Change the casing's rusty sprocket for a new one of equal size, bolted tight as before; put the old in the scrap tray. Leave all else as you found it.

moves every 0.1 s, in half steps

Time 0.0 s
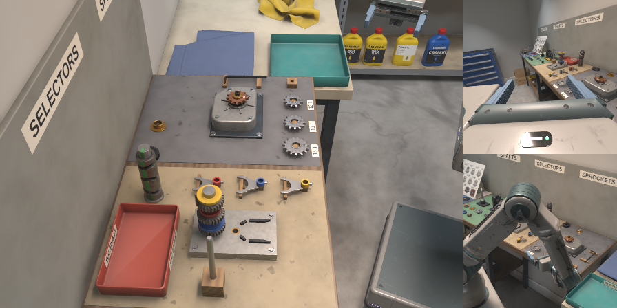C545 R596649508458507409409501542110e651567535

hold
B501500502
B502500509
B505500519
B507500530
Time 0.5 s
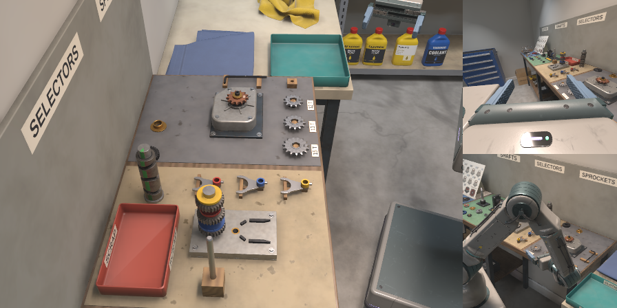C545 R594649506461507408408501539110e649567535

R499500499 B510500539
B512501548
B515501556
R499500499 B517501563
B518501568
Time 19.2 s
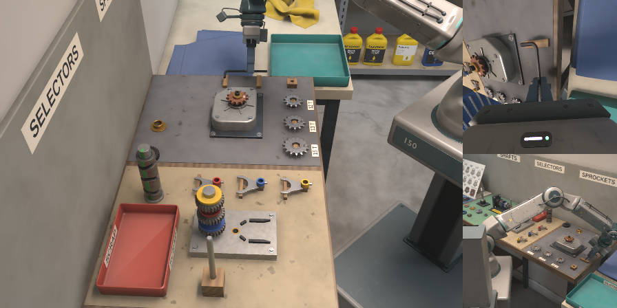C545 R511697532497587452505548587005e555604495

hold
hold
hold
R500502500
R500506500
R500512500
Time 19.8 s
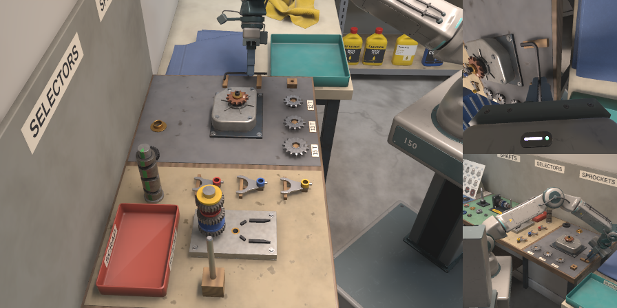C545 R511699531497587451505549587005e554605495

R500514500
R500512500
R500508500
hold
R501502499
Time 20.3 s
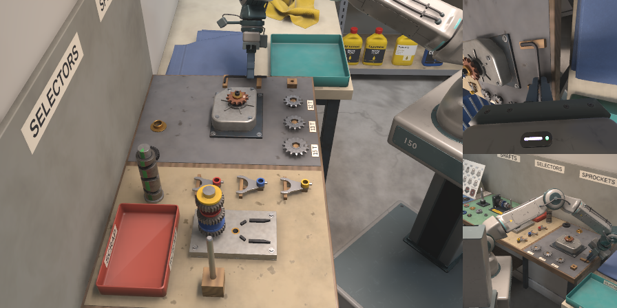C545 R510701531497587451505549587005e554607495

hold
R500500500
hold
R500500500500500500510
hold
hold
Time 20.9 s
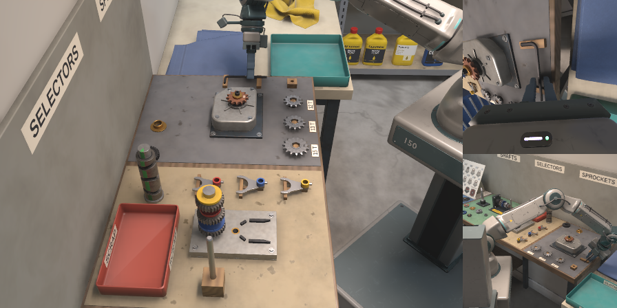C545 R511701531497587451505549587015e554607495

hold
R501498501
R500490506
R500478508
R498462507504504499500
R496454487511510498511
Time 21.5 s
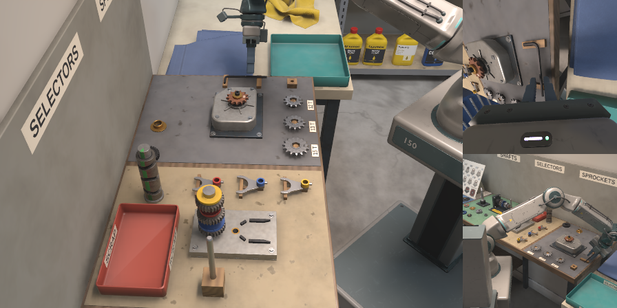C545 R510696533496588453507547588015e555605495

R487450457517516495500
R481452427526522492500
R476454407530526491500
R478454395534530490500e508434350
R477456390534532490500
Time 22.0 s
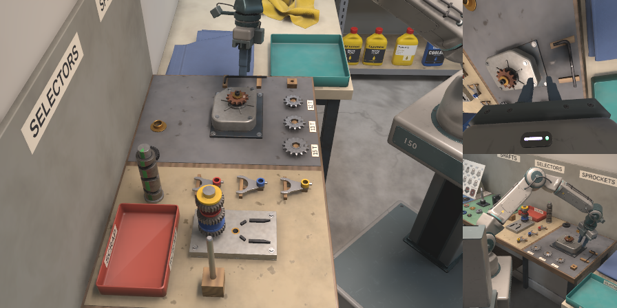C545 R505684513495597476529524593026e555587469

R478460395534530490500
R479466402531528490500
R483480420524522491500
R488500443517516495500
R494516470510510496500
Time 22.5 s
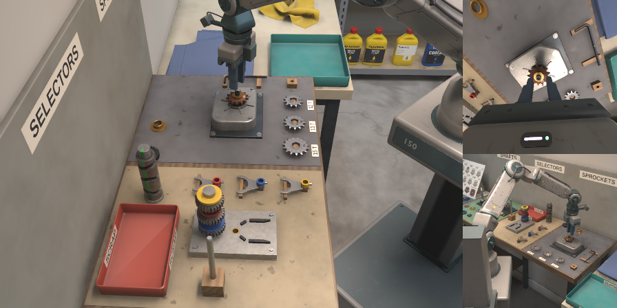C545 R501679493499600499548501588026e559583440

R499520487
R500516497
R500508500
hold
hold
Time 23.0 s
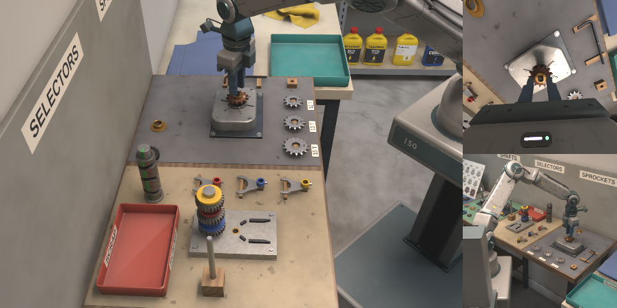C545 R501682492500600500549500587026e559584438

R500506500
R501512501
R501516501
R500514503500500500474
hold
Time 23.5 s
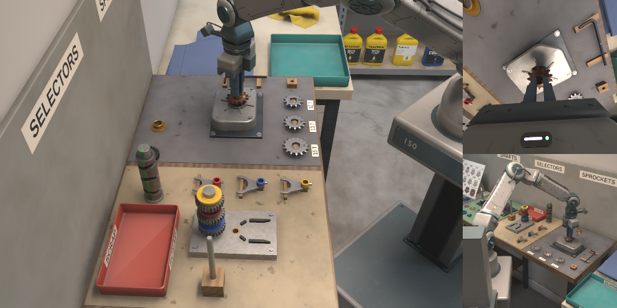C545 R501685492500600500549500587011e558586438

hold
hold
R499502499500492500500
R500502500500450500500
R500502500501404501500
R500502500501376501500
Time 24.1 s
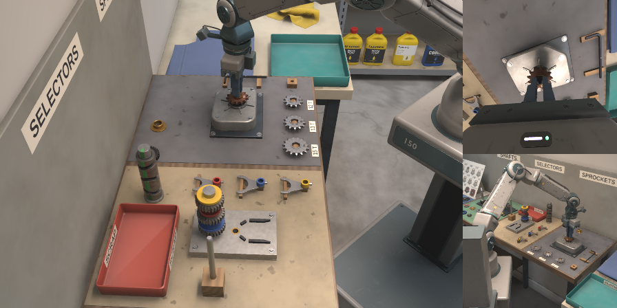C545 R501685492500600500529500596011e558584441

R500502500500372500500
R500502500500370500500
R500502500500370500500
R500502500500370500500
R500502500501372501500
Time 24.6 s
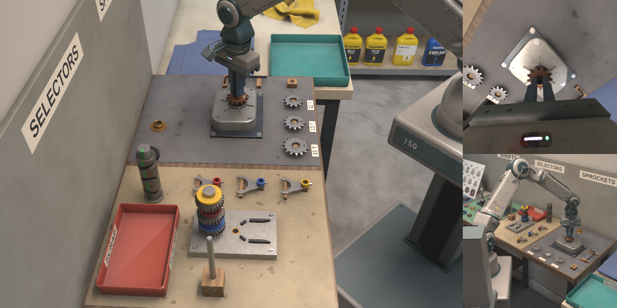C545 R501685492500600500420500560011e562578450

R499502501501372501500
R499502501500370500500
R499502501501370499500
R499502501501370501500
R499502501501372501500
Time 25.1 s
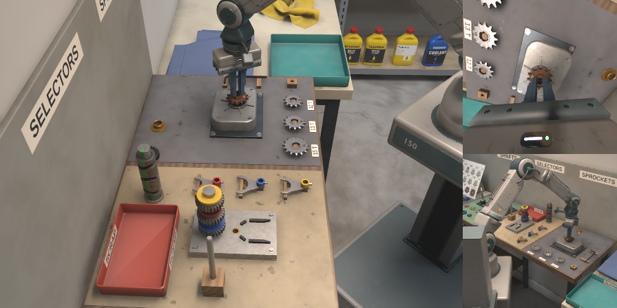C545 R501685492500600500411500454011e565574460

R499502501501372501500
R499502501500370500500
R499500501500370500500
R499500501501370501500
R499500501501370501500
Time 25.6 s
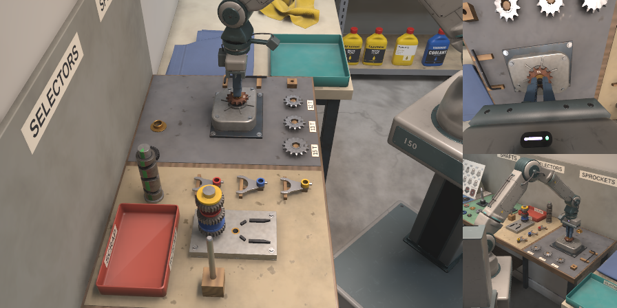C545 R501685492500600500492500400011e568573471

R499500501501370501500
R499500501500372500500
R499500501501372501500
R499500501501372501500
R500500500501370501500
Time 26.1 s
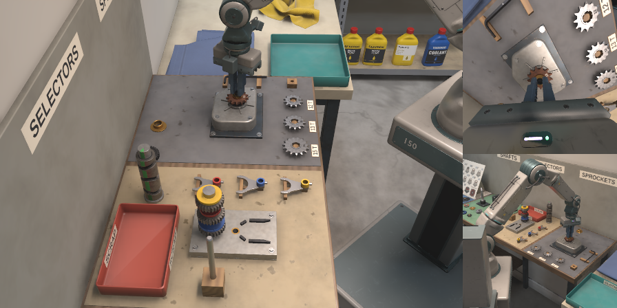C545 R501685492500600500591500459011e571573481

R500500500500370500500
R500500500500370500500
R500500500500372500500
R500502500501372501500
R500500500501380501500
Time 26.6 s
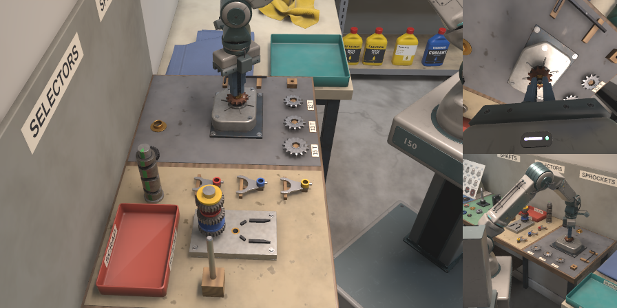C545 R501685492500600500576500565011e573576491

R501500501500420500500
R501500501500466500500
hold
hold
R501502501500502500513
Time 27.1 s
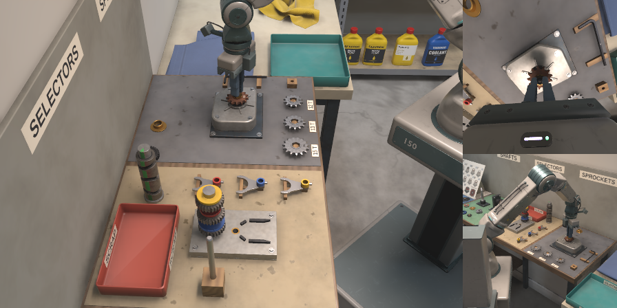C545 R501685492500600500548500587011e574577494

hold
hold
hold
R500498497500508500500
R500498497500550500500
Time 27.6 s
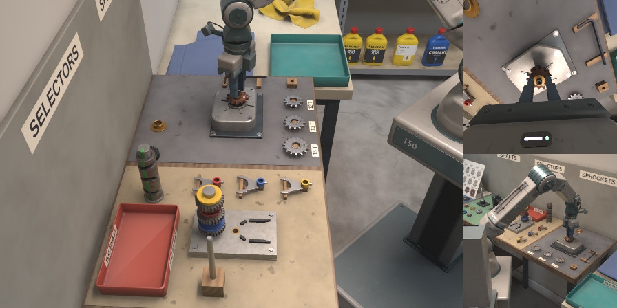C545 R501685492500600500551500586024e574577494

R499500499500596500500
R500500500499622499500
R500500500499628499500
R500500500500630500500
R500500500500630500500e491492464
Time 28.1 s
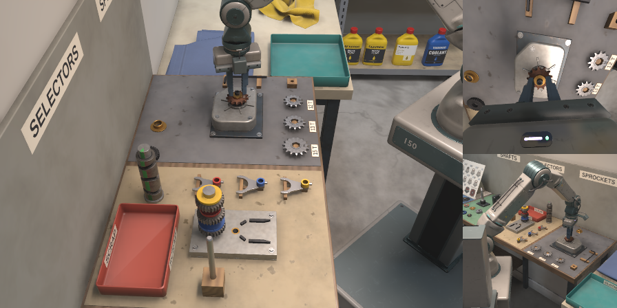C545 R501685492500600500600500507024e572574485

R500500500500628500500
R501500501500628500500
R499500499500630500500
R500500497499630499500
R500500500497630500500
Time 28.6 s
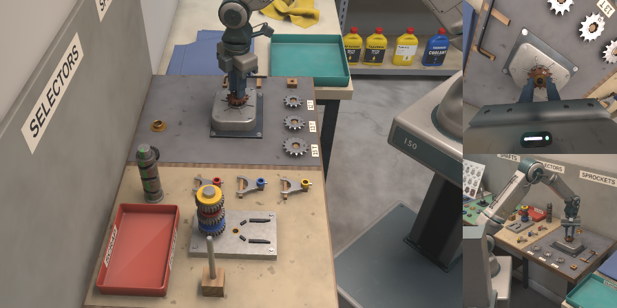C545 R501685492500600500549500413024e569573475

R500500500500628500500
R500500500500628500500
R499500499500628500500
R500500500497630500500
R500500500497630500500
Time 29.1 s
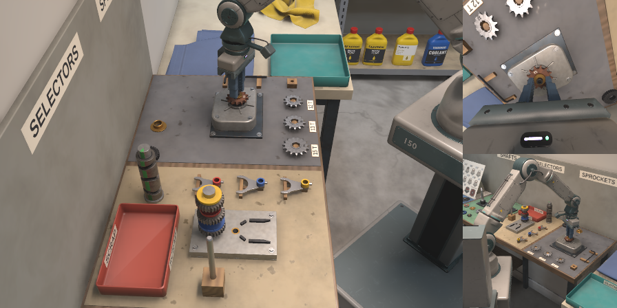C545 R501685492500600500443500418024e566573465

R500500500500630500500
R500500500500628500500
R501500499499628499500
R501502501499630499500
R500502500500630500500
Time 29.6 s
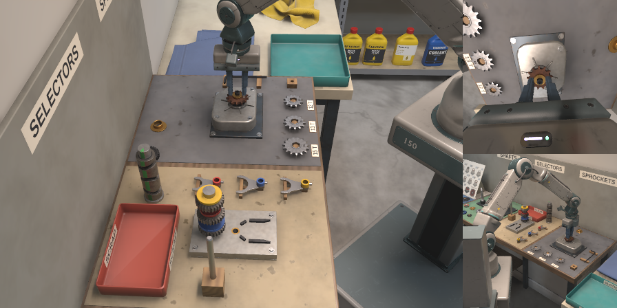C545 R501685492500600500401500516024e563576454

R499500499500628500500
R501500499500628500500
R500500500500628500500
R500502500499630501500
R500500500499630501500
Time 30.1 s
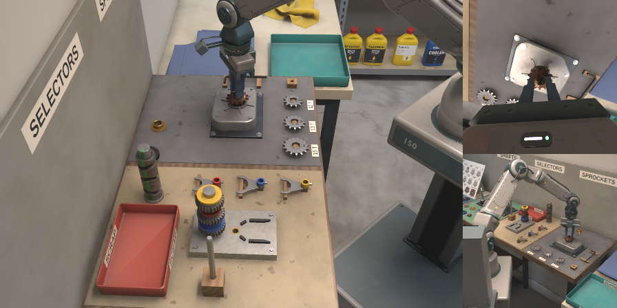C545 R501685492500600500471500596024e560581444

R500500500499630499500
R500500500499620499476
R500502500500578500500
R500500500500532500500
R500500500500506500500
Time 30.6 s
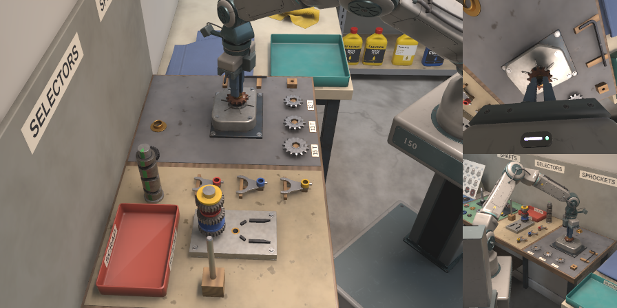C545 R501685492500600500548500588012e557586437

R500500500500492500500
R500500500500450500500
R501500499500404500500
R501500499500376500500
R500500500500372500500
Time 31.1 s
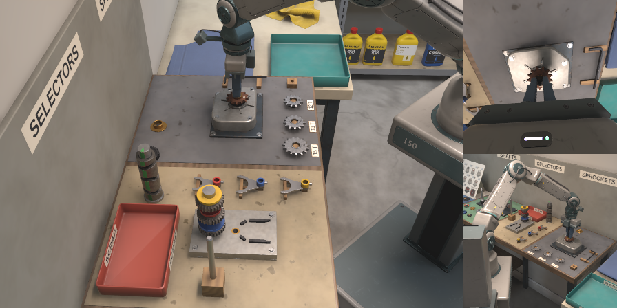C545 R501685492500600500497500600012e559583442

R500500500500370500500
R500500500501370501500
R500500500501370501500
R500500500500372500500
R500500500500372500500
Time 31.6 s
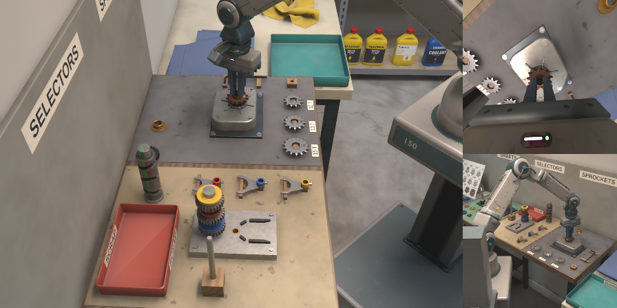C545 R501685492500600500408500540012e562577452

R499500501500370500500
R499500501501370501500
R499500501501372501500
R499500501501372501500
R497500500500370500500
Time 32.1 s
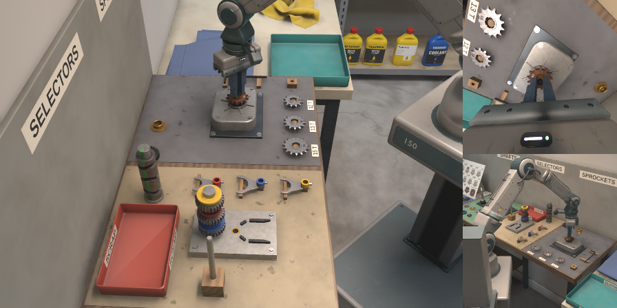C545 R501685492500600500424500435012e565574462

R497500500500370500500
R497500500501370501500
R497500500501372501500
R497500500501372501500
R497500500500372500500
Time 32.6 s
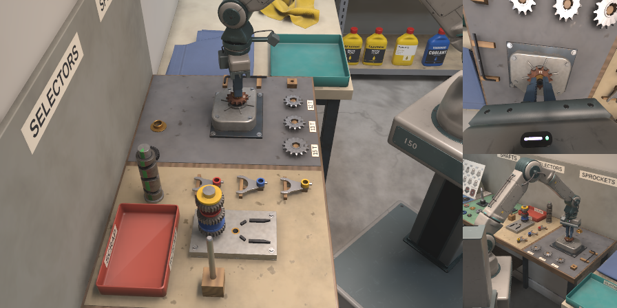C545 R501685492500600500514500401012e568573472

R497500500500370500500
R497500500500370500500
R497500500500370503500
R499500499499370501500e513506549
R499500499500372500500
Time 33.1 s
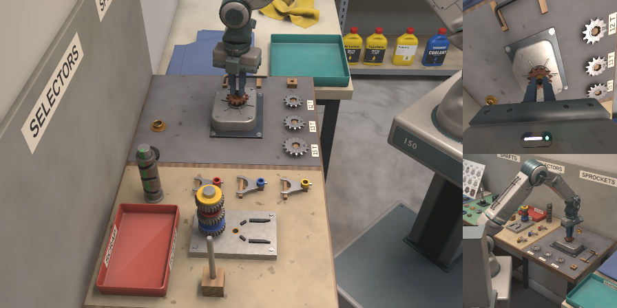C545 R501685492500600500598500481012e571574483

R499500499500372500500
R499500499501370501500
R500500497500370500500
R500500497500380500500
R500500497500422500500
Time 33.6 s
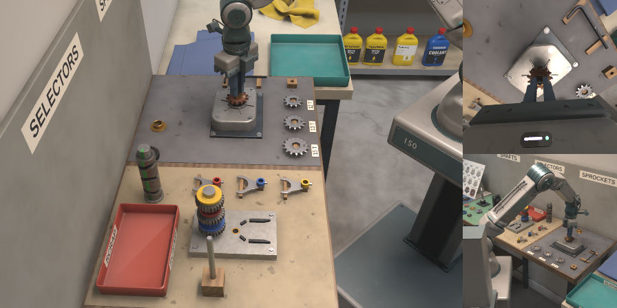C545 R501685492500600500561500579012e573576493

R501500499499466501500
hold
hold
hold
R501500499500500500512
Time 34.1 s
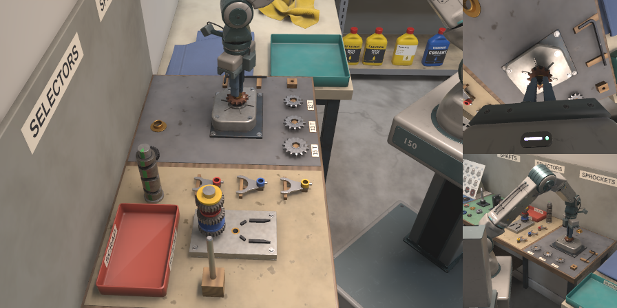C545 R501685492499600500549500587012e574577494

hold
hold
hold
R499500501499528499500
R500500500499576499500
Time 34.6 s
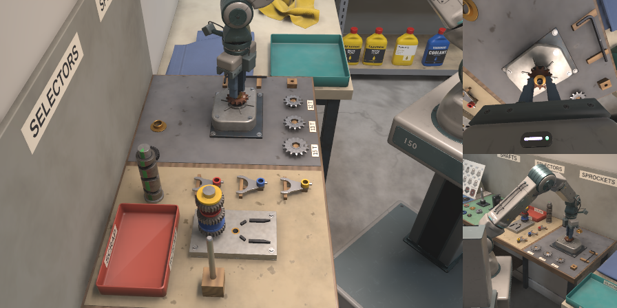C545 R501685492500600500553500585024e574576494

R500500500500614500500
R499498499500626500500
R500498500500628500500
R500498500499630499500
R500498500500630500500
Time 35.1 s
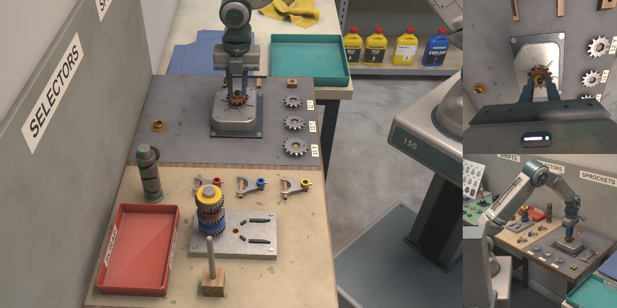C545 R501685492500600500599500484024e571574484

R500500500500630500500
R500500500500628500500
R500500500499628499500
R500500500500630500500
R500500500500630500500
